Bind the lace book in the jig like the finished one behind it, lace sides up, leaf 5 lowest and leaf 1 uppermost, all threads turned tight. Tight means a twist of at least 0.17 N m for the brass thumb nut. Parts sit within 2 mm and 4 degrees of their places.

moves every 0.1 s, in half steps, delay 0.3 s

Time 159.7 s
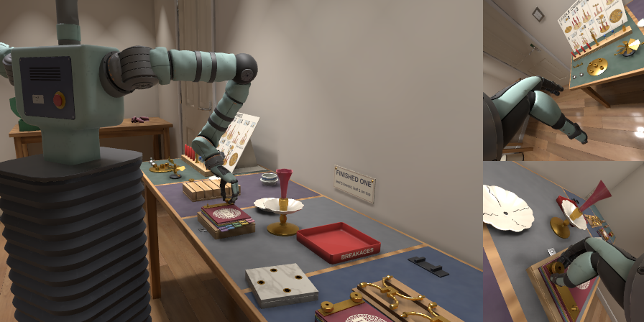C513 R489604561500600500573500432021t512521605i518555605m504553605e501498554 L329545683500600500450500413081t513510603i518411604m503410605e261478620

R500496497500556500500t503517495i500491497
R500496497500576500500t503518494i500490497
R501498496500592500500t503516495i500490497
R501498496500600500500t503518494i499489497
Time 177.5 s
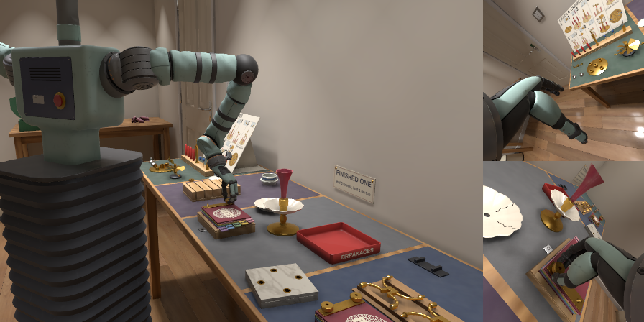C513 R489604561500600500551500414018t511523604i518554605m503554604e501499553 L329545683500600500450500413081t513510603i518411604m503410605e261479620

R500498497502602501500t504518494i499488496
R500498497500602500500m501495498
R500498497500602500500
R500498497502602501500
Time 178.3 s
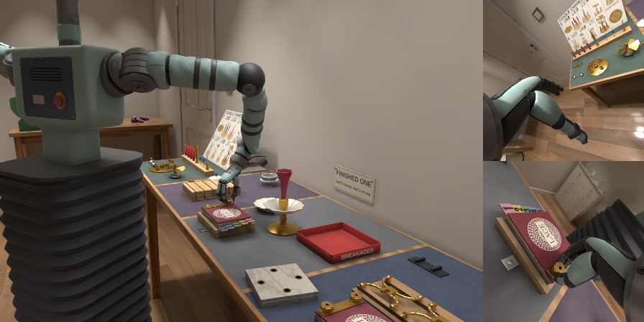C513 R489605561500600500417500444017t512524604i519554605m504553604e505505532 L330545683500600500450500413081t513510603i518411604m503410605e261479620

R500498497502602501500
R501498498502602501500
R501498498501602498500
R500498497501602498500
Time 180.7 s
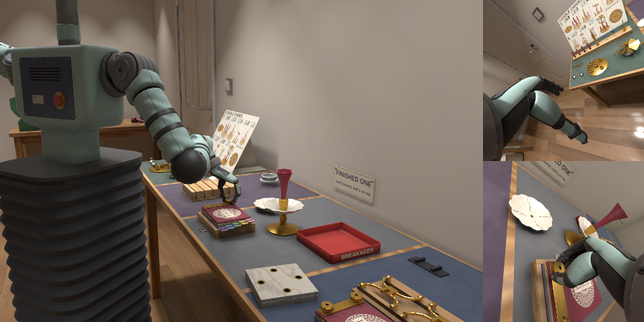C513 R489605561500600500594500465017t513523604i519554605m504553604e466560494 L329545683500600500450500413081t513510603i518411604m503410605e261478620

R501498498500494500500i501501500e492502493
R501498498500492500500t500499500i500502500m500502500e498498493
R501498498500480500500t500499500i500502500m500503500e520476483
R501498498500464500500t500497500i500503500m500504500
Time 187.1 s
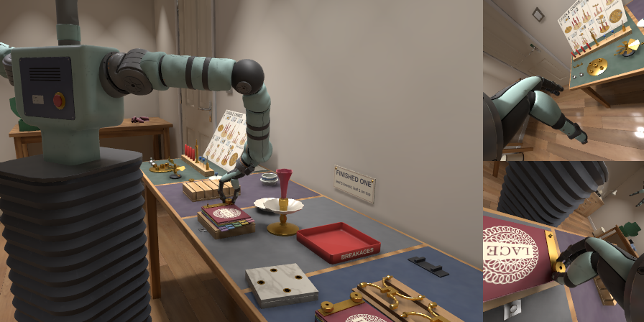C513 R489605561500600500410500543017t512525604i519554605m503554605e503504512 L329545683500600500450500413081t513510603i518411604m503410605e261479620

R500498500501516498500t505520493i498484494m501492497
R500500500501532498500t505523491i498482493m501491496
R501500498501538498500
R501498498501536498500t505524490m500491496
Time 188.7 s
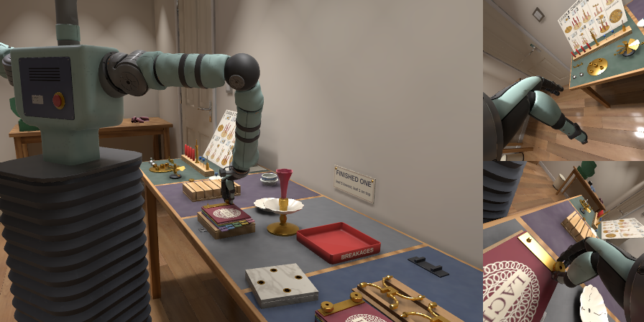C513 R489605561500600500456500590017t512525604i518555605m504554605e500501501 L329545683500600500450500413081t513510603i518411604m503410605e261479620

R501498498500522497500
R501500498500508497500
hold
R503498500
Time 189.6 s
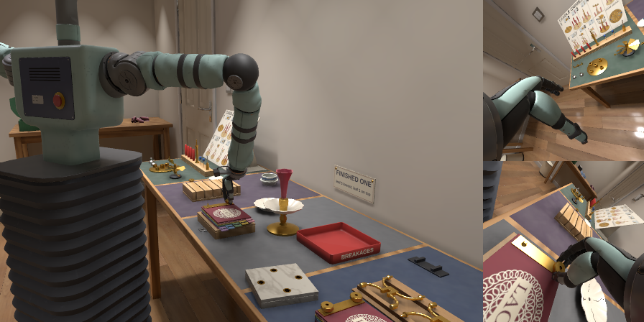C513 R489605561500600500471500596017t512525604i519554605m504554605e499501499 L329545683500600500450500413081t513510603i518411604m503410605e261479620

hold
hold
R503500500501516498500
R502498501501532498500
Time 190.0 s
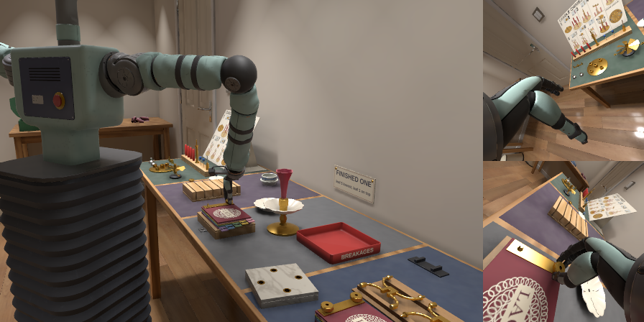C513 R489605561500600500486500599017t512525604i519554605m504554605e498502496 L329545683500600500450500413081t513510603i518411604m503410605e261479620

R503498500498524499500
hold
R503498500501500498500
hold
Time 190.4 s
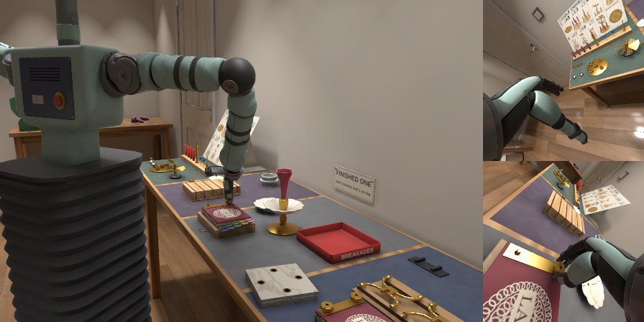C513 R489605561500600500498500600017t512525604i519554605m504554605e497503493 L329545683500600500450500413081t513510603i518411604m503410605e261479620

hold
R503498500500518500500
R503500500500532500500
R501498498500522497500
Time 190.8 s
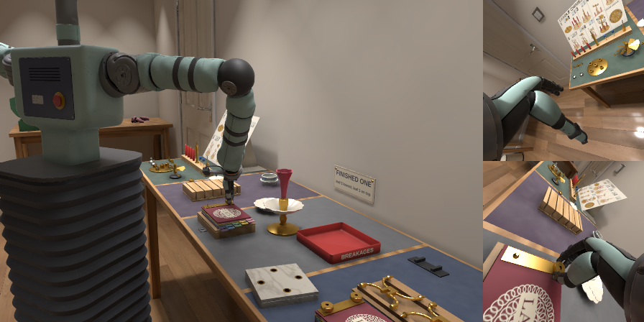C513 R489605561500600500502500600017t512525604i519554605m504554605e496504493 L329545683500600500450500413081t513510603i518411604m503410605e261479620

Rt507523491i498482493
hold
hold
R503498500500518500500
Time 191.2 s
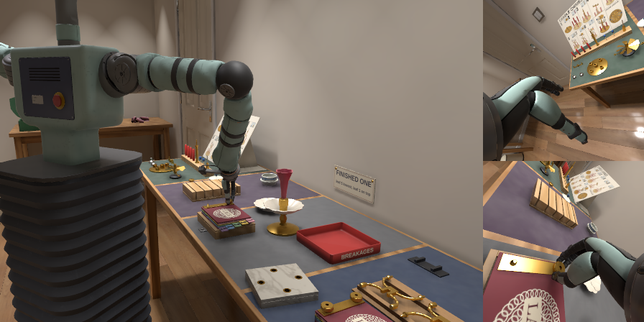C513 R489605561500600500517500599017t512525604i519554605m504554605e496505491 L329545683500600500450500413081t513510603i518411604m503410605e261479620

R503498500500532500500
R501498498501522498500
R497498500501508498500
hold
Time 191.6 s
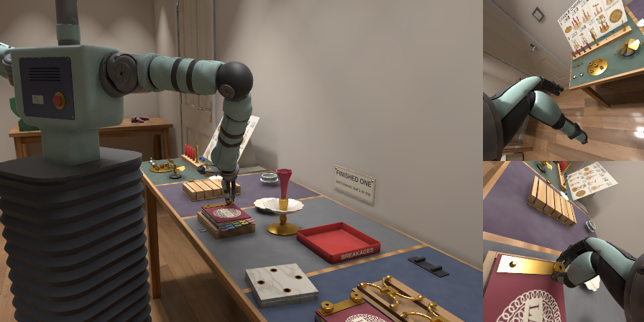C513 R489605561500600500523500597017t512525604i519554605m504554605e495506491 L329545683500600500450500413081t513510603i518411604m503410605e261479620

hold
hold
hold
hold
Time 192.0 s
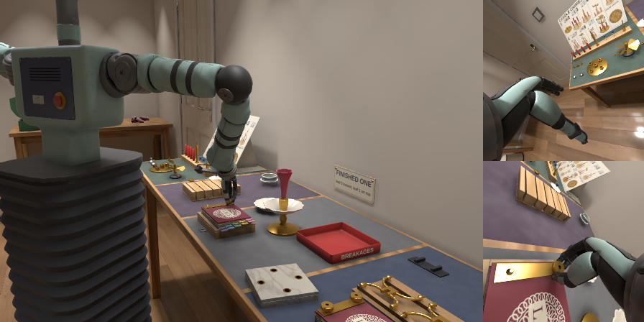C513 R489605561501600500532500595016t512524604i518554605m504552604e495508490 L330545683500600500450500413081t513510603i518411604m503410605e261479620

R496498502t508523491m500495498
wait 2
R499498502500518500500
R499498502500532500500
R498498499500524500500
hold
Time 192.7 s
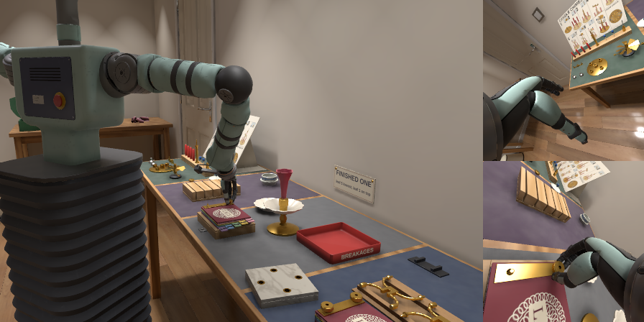C513 R489605561501600500532500595016t512524604i518554605m504552604e495508490 L330545683500600500450500413081t513510603i518411604m503410605e261479620

hold
R500498500500520500500t511523491i498483493
R500498500500534500500
R499498502500524500500
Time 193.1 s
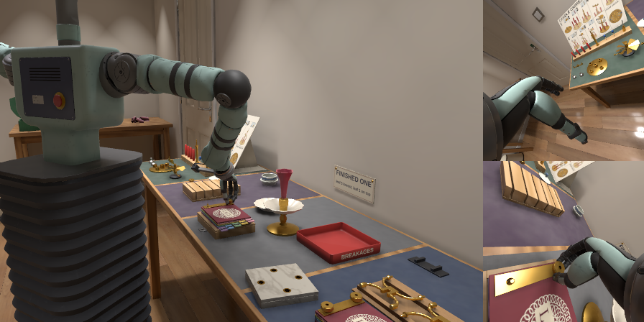C513 R489605561500600500546500589016t510524604i518554605m504552604e494510489 L329545683500600500450500413081t513510603i518411604m503410605e261479620

Rt513524491
hold
Rt514525490
Rt511519493i500487495m500496498
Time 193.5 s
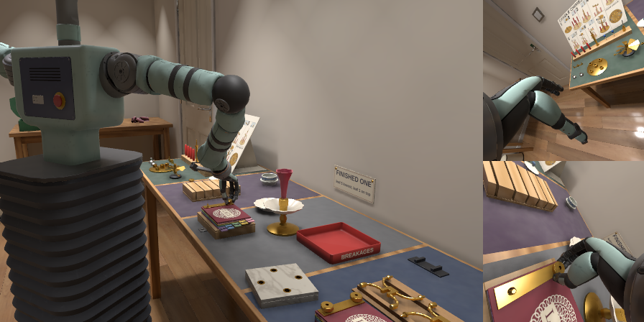C513 R489605561500600500559500581016t509524604i517554605m504552604e493513488 L329545683500600500450500413081t513510603i518411604m503410605e261479620

Rt504507499i500495499m500499500
Rt500499500i500501500m500501500
Rt500499500m500501500
Rt501498500i499502500m500502500
Rt501498500i499502500m500503500
Rt502494500i500506500m500506500
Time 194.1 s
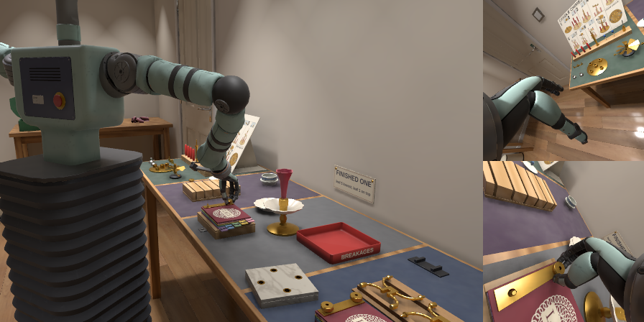C513 R489605561500600500560500580019t508523604i518555605m504553605e493514488 L329545683500600500450500413081t513510603i518411604m503410605e261479620

Rt504489500i500511500m500511500
Rt504491500i501509500
Rt503495500
Rm500503500
hold
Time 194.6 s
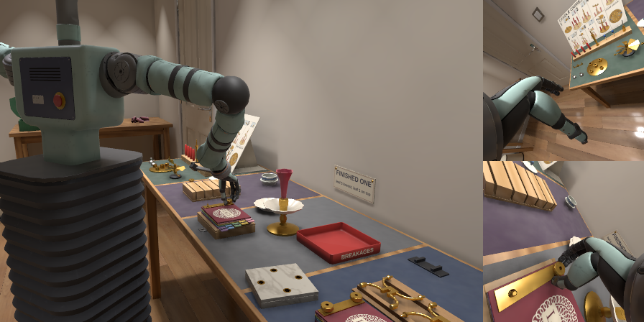C513 R489605561500600500560500580031t509517604i517561605m504559605e493514488 L329545683500600500450500413081t513510603i518411604m503410605e261479620

R500496497
R500490497
R500482500
R500470500
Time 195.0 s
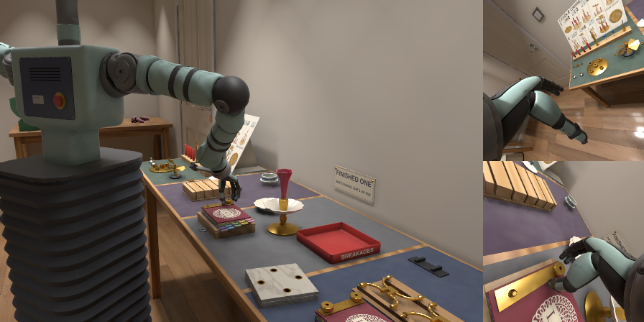C513 R489605561500600500560500580042t512512604i518567605m504566605e493514488 L329545683500600500450500413081t513510603i518411604m503410605e261479620

R498458499
R500460500
R500468500
R500480500
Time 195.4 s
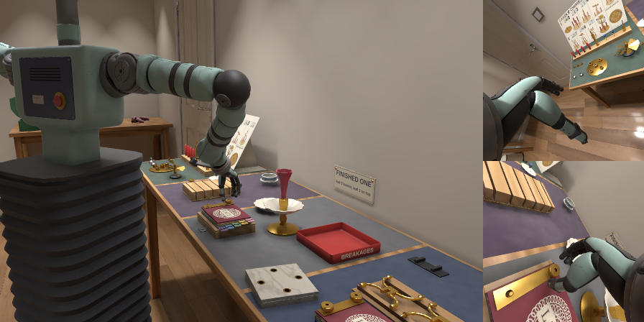C513 R489600561500600500560500580042t512512604i518567605m504566605e494510488 L330545683500600500450500413081t513510603i518411604m503410605e261479620

hold
hold
hold
hold
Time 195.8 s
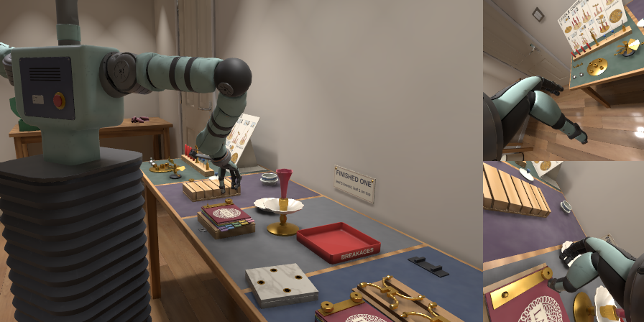C513 R489595561500600500560500580042t512512604i518567605m504566605e494504489 L329545683500600500450500413081t513510603i518411604m503410605e261479620

hold
R501498498
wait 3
R493496518500498500500
R483496541
R471496570500494500500e511562533
R463496595500492500500e513580552
R459496605500492500500
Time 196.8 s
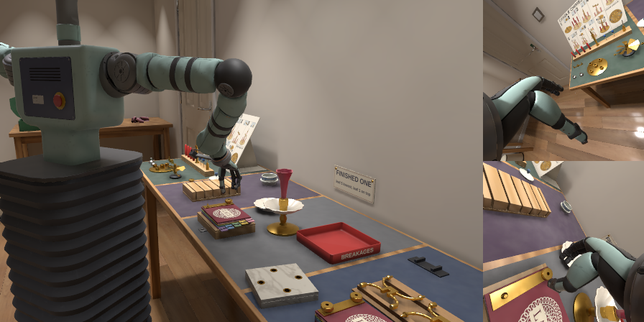C513 R489595563500600500559500580042t512512604i518567605m504566605e495505489 L329545683500600500450500413081t513510603i518411604m503410605e261479620

R459498608500490500500
R459500605500490500500
R459500605503492500500
R456500605503492500500
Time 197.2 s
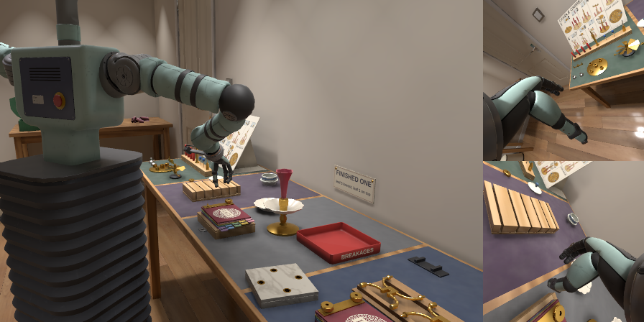C513 R481595582500600500556500583042t512512604i518567605m504566605e496522500 L330545683500600500450500413081t513510603i518411604m503410605e261478620

R456500605500492500500e484548603
R457500604500490500500
R459500605503490500500
R460500603503492500500
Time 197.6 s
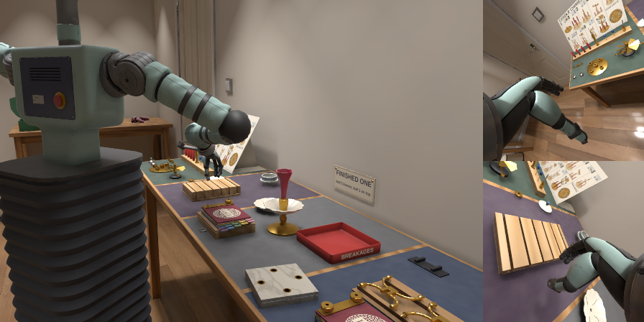C513 R471596605500600500550500587042t512512604i518567605m504566605e494539520 L330545683500600500450500413081t513510603i518411604m503410605e261478620

R460500603502492501500
R459502602502492501500
R460504603503492500500
R460510603503492500500e448492596
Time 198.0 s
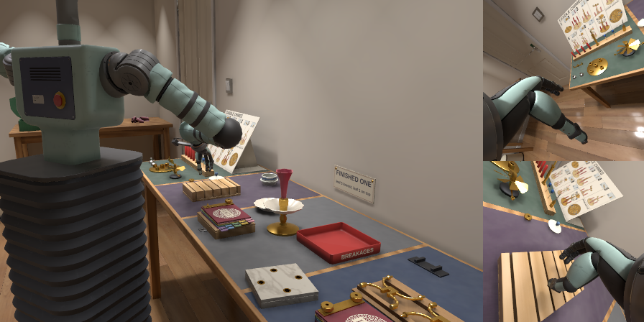C513 R461597629500600499543500590042t512512604i518567605m504566605e488546543 L329545683500600500451500413081t513510603i518411604m503410605e261478620

R461518599503492500500e444488592
R466530590
R473540577502498501500
R483540547
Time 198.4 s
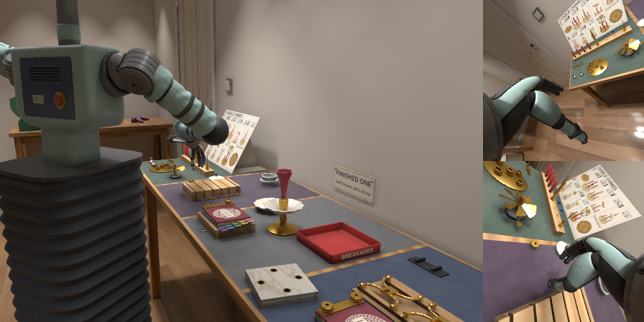C513 R451598653500600499537501593042t512512604i518567605m504566605e477546565 L329545683500600500451500413081t513510603i518411604m503410605e261478620

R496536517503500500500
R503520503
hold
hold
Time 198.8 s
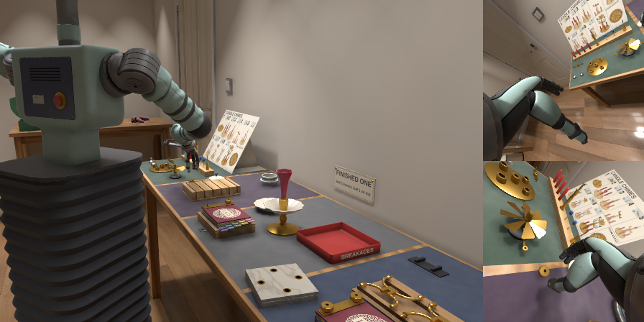C513 R444607669500600499535501594042t512512604i518567605m504566605e462545580 L329545683500600500450500413081t513510603i518411604m503410605e261479620

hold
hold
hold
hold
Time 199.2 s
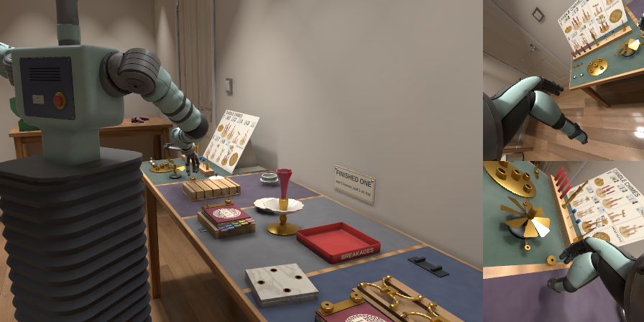C513 R445609670500600500535500594042t512512604i518567605m504566605e460545580 L329545683500600500450500413081t513510603i518411604m503410605e261479620

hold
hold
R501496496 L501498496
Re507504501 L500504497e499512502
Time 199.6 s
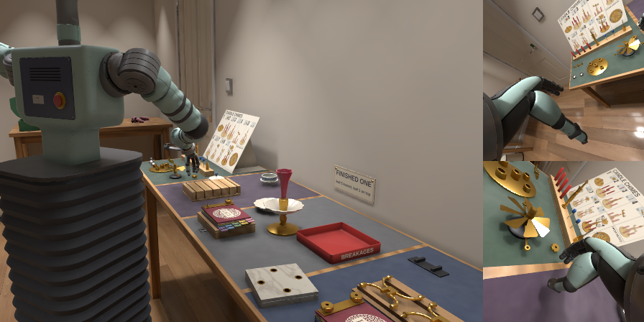C513 R445610670500600500535500594042t512512604i518567605m504566605e460545580 L329545683500600500450500413081t513510603i518411604m503410605e261479620

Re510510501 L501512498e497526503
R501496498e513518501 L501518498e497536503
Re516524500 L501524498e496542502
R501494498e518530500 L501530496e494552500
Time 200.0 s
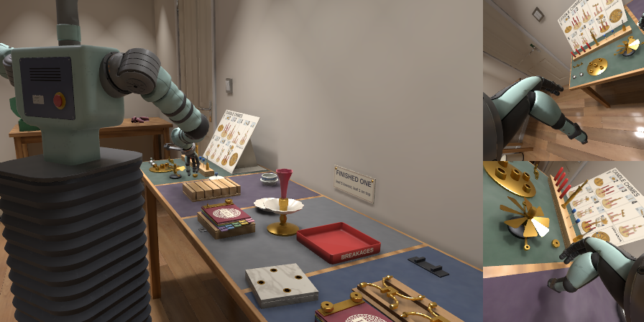C513 R445609670500600500535500594042t512512604i518567605m504566605e461546580 L329546683500600500450500413081t513510603i518411604m503410605e261479620

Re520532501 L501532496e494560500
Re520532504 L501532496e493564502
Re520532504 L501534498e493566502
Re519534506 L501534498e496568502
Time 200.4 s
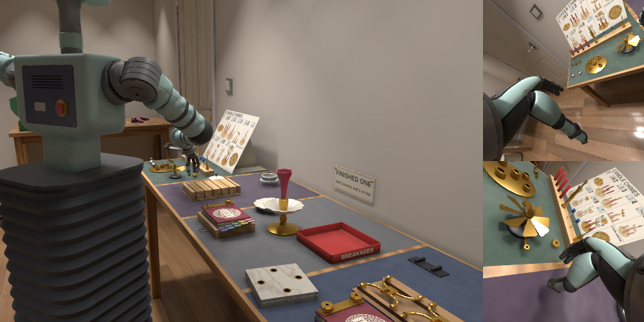C513 R445609670500600500535500594042t512512604i518567605m504566605e465551580 L329552683500600500451500413081t513510603i518411604m503410605e260489620

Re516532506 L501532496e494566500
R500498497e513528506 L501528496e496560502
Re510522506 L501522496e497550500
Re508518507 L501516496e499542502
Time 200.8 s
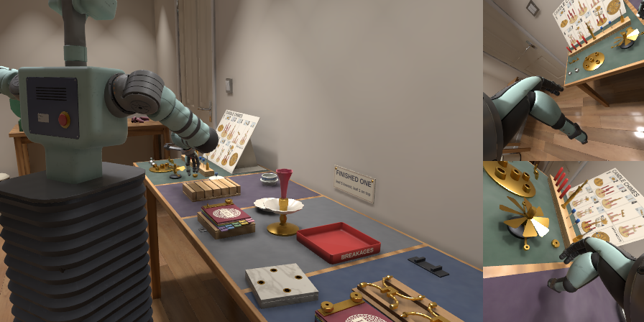C513 R445609670500600500535500594042t512512604i518567605m504566605e469559581 L329561683500600500451500413081t513510603i518411604m503410605e259504620

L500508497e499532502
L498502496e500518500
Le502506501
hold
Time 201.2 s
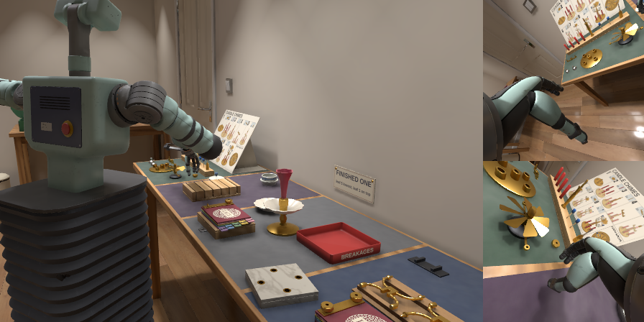C513 R445609670500600500535500594042t512512604i518567605m504566605e472564582 L330567683500600500451500413081t513510603i518411604m503410605e258516620

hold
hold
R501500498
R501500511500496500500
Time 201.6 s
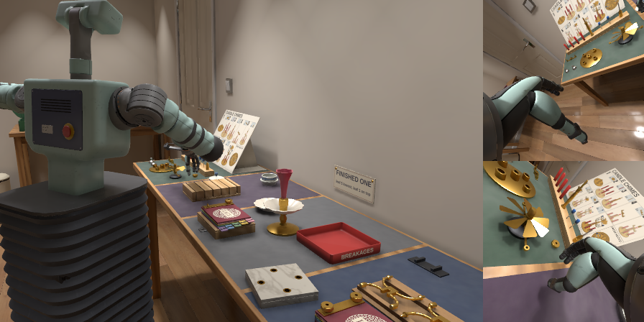C513 R445609670500600500535500594042t512512604i518567605m504566605e473565582 L329567683500600500451500413081t513510603i518411604m503410605e257519620

R502500528500492500500
R503500548500488500500
R504502562500484500500
R502500555502486501500
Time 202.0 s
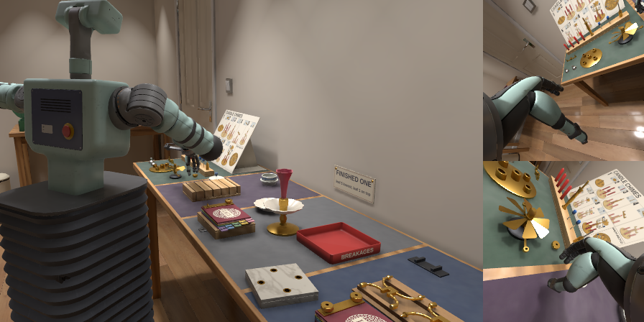C513 R445610672500600500533500594042t512512604i518567605m504566605e472565583 L329567683500600500451500413081t513510603i518411604m503410605e257519620

R503498537503492500500
R502496515
R502496501
hold
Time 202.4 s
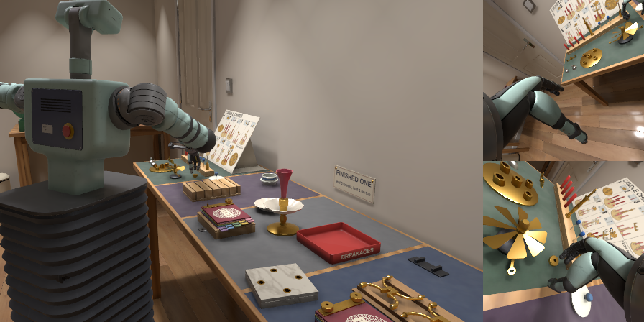C513 R445610684500600499524501597042t512512604i518567605m504566605e466560591 L329568683500600500451500413081t513510603i518411604m503410605e257519620

hold
R500502506
R501508511
R501514517
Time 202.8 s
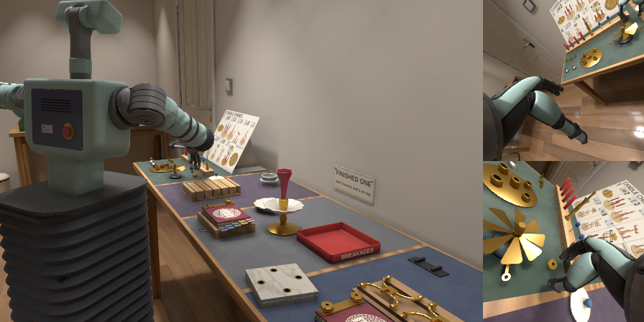C513 R445610686500600500523500597042t512512604i518567605m504566605e464559592 L329567683500600500451500413081t513510603i518411604m503410605e257519620

R501518520
R501520511
R500520503
R501516498
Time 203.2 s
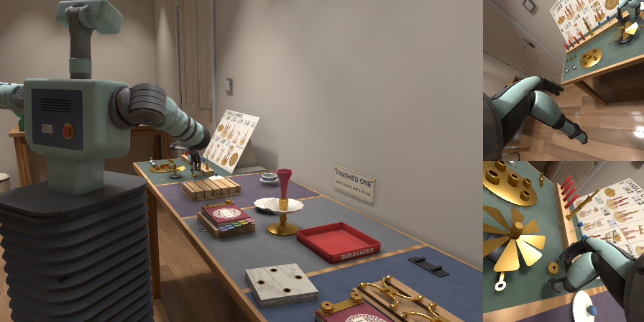C513 R445613689500600500523500597042t512512604i518567605m504566605e461558595 L329568683500600500451500413081t513510603i518411604m503410605e257519620

R501508496
R501502496499500502500
hold
hold
